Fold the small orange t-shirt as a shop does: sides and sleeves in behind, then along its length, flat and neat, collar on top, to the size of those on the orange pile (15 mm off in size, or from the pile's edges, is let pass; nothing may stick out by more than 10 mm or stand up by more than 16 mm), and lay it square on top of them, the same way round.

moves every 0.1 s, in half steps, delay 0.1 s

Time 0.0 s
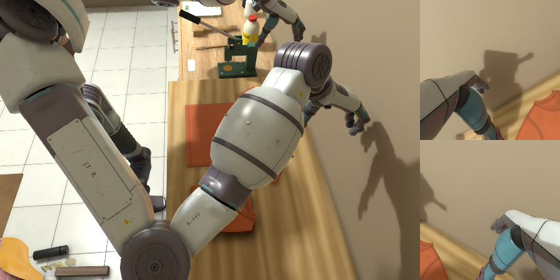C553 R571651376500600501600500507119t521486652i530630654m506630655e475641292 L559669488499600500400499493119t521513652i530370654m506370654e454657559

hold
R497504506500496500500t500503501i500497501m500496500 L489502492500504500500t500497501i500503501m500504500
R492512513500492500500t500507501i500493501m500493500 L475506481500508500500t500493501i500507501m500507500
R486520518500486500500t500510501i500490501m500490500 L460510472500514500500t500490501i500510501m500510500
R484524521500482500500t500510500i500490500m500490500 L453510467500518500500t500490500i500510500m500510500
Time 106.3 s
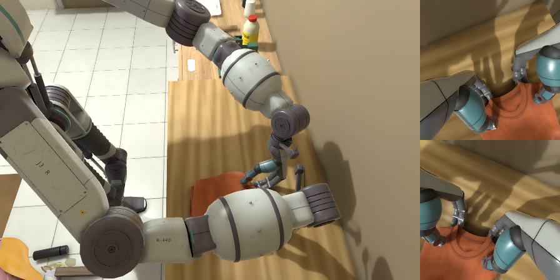C553 R534718342422561516562579504043t521526653i530590654m506589654e450653304 L531719372425561474438422496043t521473653i530411654m506409655e480637470

R492498499 L492498499m500502499
R492500499 L492500500m500502500
R492500499 L492500500
hold
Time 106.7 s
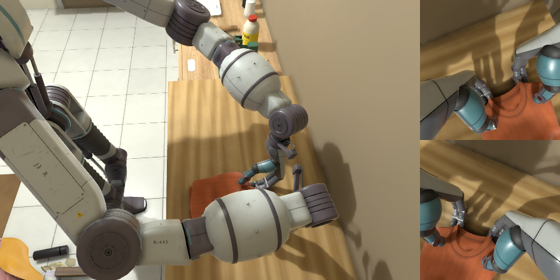C553 R532717342422561516562579504043t521526653i530590654m506589654e449653303 L529718372424560474439421496043t521473653i530410654m506410654e480638471

hold
hold
R502502502500498502500m500499500 L504502501m500501500
R506502503t500504500i500496500m500497500 L506502501t500497500i500504500m500503500
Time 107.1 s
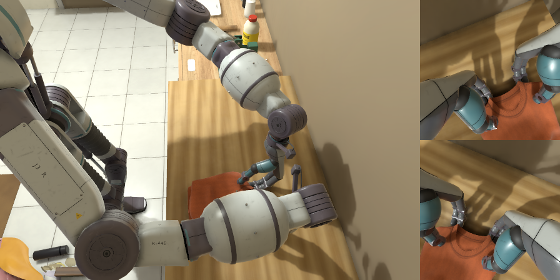C553 R532717342422560515562579504043t521526653i530590654m506589654e448653302 L528718372424560474439421496042t521473653i530411654m506411655e480638472

R506502503i500498500m500499500 L506502501t500496500i500502500m500502500
R504504501t501512498i500493499m500497499 L504502501t501488498i500507499m500504499
Rt500501500i500498500m500498500 L502504498t500499500i500501500m500503500
R502504500t500502500i500496500m500496500 L502504498t500498500i500503500m500504500
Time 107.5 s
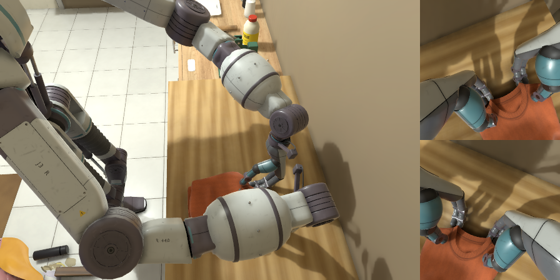C553 R533718343421560515561579505031t522534652i530584654m506587654e450653304 L529719372424560474439421496030t522466652i530416654m506414654e480638471

Rt500496501i500501501m500500501 Lt500494499i500504499m500503499
R502504500t501506499i500496499m500499499 L502502500t502481495i500512497m500506498
Rt501514497i500491498m500496499 Lt500502501i500499501m500501501
Rt500501500i500498500m500497500 L500502500t499507502m500498501
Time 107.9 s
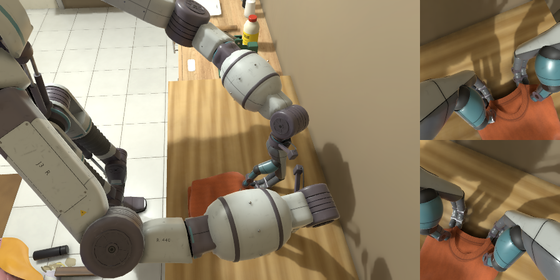C553 R533718343421560515561579504027t522536652i530582654m506584654e450653304 L530719372424560474439421496013t523455650i530423652m506420653e480638470

Rt499500500i500499500m500499500 Lt499502501i500499501m500501500
Rt500499500m500499500 Lt499503501i500500501m500499500
Rt500496501i500502501m500500501 Li500501500m500500501
Rm500500501 Lt500504501i500499500m500499501
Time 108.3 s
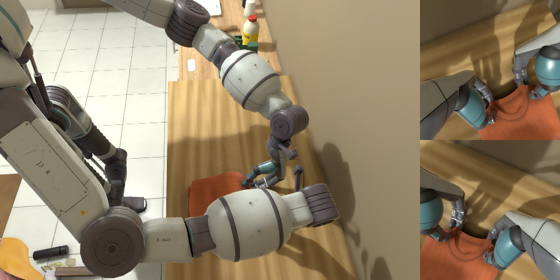C553 R533718343421560515561579504021t522539652i530579654m506582654e450653304 L530719372424560474439421496024t521463653i530419655m506419654e480638470

hold
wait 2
R500504498t500502500i500497500m500497500 L500504500t500499500m500501500
R502506498502502500500t500505499i500496499m500498499 L502508500t500494499i500503499m500503499
R504506501t500501500i500498500m500499500 L502506498t500498500i500501500
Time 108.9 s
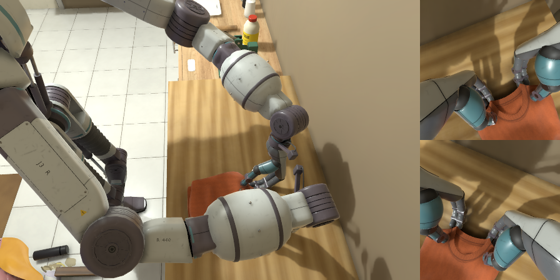C553 R533719342421560515561579504026t522535653i530581655m506581655e450653304 L530720372424560474439421496027t521465653i530419655m506418655e480638470

R506502501500500498500t500503500i500497500m500496500 L504502499t500496500i500504500m500505500
R506500499 L506498501
R504498499t500503500i500496500m500495500 L506498501t500496500i500504500m500504500
R504496501t500503500 L504496501t500495498i500503499m500502499
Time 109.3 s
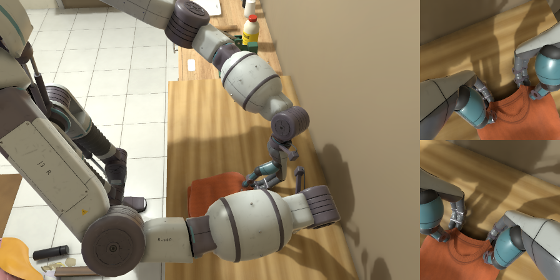C553 R534719342422560516562579505018t522538653i530577655m506577655e451653305 L531720372424560474439421496018t522461653i530422654m506423655e480638468

R506496501t500505499i500496499m500498499 L504496501t501484495i500510497m500505498
R506496501t501516495i500489496m500494497 L506496501t503475491i500516495m500509497
R504494501t502525490i499483493m501491496 L504496501t503476491i500515495m500509497
R502492500t503523491i499485494m501492497 L504494501
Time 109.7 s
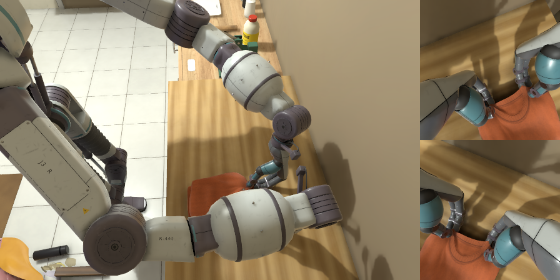C553 R535719342422560516562579505005t522546651i530570653m506573653e452653306 L532720372424560474439421496000t522449650i530430652m506429653e480637468

R502492500t503518493 L504492501t503481492i499514494m500504498
R504494501t503518493i500486495 L504492499i499515494
R504494501i500485494m500496499 L502492500t502481492i499516494m501504499
R502494500t504519492i500484494 L502494500
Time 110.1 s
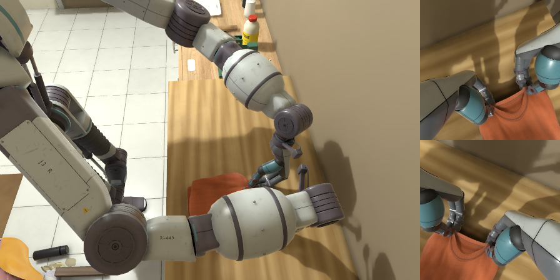C553 R536717343422560516562579505000t521552650i529569653m507567651e452652306 L532718372424560474439421496000t522447650i530429653m506434651e480637468

L502496500t502480492
R498498500t503520492i499483494m500496499 Li499517493m500504498
Rm500496499 Lm500505498
Ri499483493m500495498 Lt502479491
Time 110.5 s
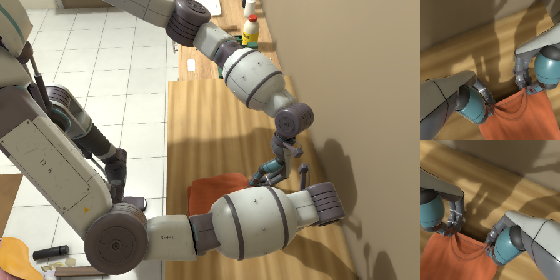C553 R536716343422560516562579505000t521552650i530568653m506565652e452652305 L533717372424560474439421496000t522446650i531429654m506434652e480636468

Rt504522491i499482493 Li498518493
Rm500495498
hold
Rt504523490i499481492 Lm500505498
Rm501495498
Li500519493
R500498500 L500498500
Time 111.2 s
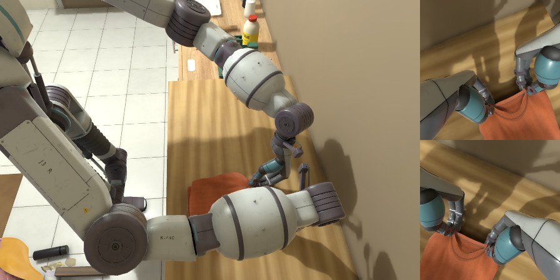C553 R536716343422560516562579505000t521551651i530567654m506564652e452652305 L533717372424560474439421496000t522447651i529429654m506435652e480636468

R500494500 L498492502m501505498
R498488500 L498488502t503477490m501506497
R496484499 L496486499i499519492
R496482499 L494484499
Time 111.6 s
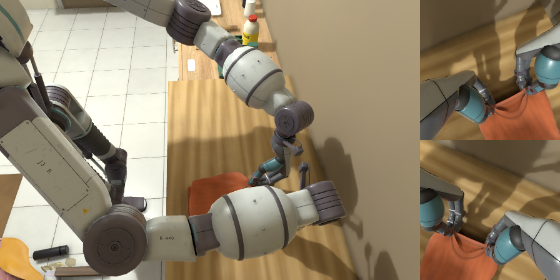C553 R536714343422560516562579505000t521551651i530567654m506564652e452652305 L532715373424560474439421496000t522447651i530430654m506435652e481636469

R496480499 L494480499
R494478499 L494478499
R490478498 L492476500500500500500e507488518
R490476500500500502500 L490476500e507488520
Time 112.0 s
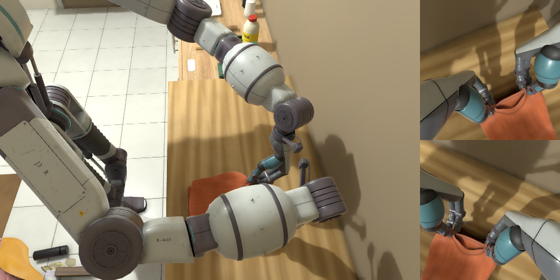C553 R535710342422561516562578505000t521551651i530567654m506564652e451651303 L531711372425560474439421496000t522447651i530430654m507435652e481635472

R490474500 L488474500e505490517
R490472500 L488474498500500500500
R486474499 L488474498
R486476499e491488482 L486474499
